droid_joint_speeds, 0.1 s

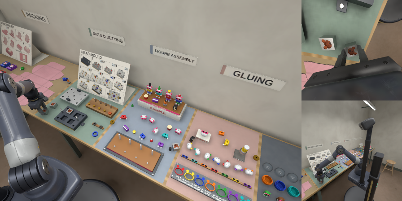R joints -53 57 67 0 56 114, 393 441 830, 0 0 -100, -88 -48 0, 36. Torso joints 491. Base. Camera 48 -525 1736, 61 29 -74, 43 -90 0

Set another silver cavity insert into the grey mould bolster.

[0.01, -0.09, 0.00, 0.00, 0.10, -0.28, 1.00, 0.001, 0.000, 0.000, 0.00]
